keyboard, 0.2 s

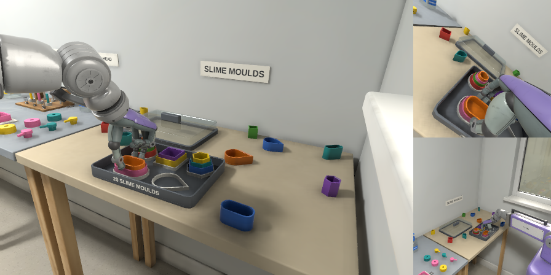R -159 253 495, -3 100 -1, 43 2 90, 40, tips 15 17 122, 24 72 123, 6 72 123, -8 30 72, -18 31 64. Base. Camera 293, 1 37 93, 100 -3 0

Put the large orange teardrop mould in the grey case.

> z5 thumb 0 -1 0 index 0 1 0 middle 0 1 0
